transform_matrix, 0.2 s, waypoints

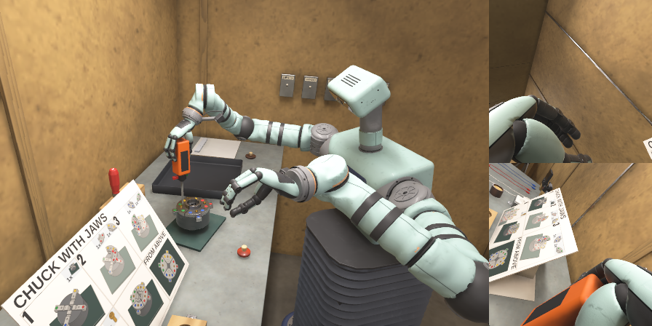R 642 -138 280, 6 9 -99, 85 51 10, 35, tips 13 7 104, 16 55 105, 0 54 105. L 592 320 385, 81 12 -58, -54 -25 -81, 20, tips 13 -23 105, 17 -56 105, 3 -55 105. Base. Camera 711 770 678, -26 -87 -41, -96 26 6
right matrix: -0.519 0.852 0.064 0.642 0.854 0.513 0.093 -0.138 0.047 0.103 -0.994 0.280; gripper: 0.035; thumb: 0.013 0.007 0.104; index: 0.016 0.055 0.105; middle: 0.000 0.054 0.105
left matrix: 0.238 -0.538 0.809 0.592 -0.961 -0.249 0.117 0.320 0.138 -0.805 -0.576 0.385; gripper: 0.020; thumb: 0.013 -0.023 0.105; index: 0.017 -0.056 0.105; middle: 0.003 -0.055 0.105
base: 0.000 0.000 0.000

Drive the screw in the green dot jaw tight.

right matrix: -0.523 0.850 0.063 0.643 0.851 0.517 0.097 -0.142 0.050 0.104 -0.993 0.280; gripper: 0.020; thumb: 0.014 0.051 0.090; index: 0.017 0.028 0.091; middle: 0.004 0.035 0.095
left matrix: 0.240 -0.546 0.802 0.593 -0.961 -0.251 0.117 0.320 0.137 -0.799 -0.585 0.385
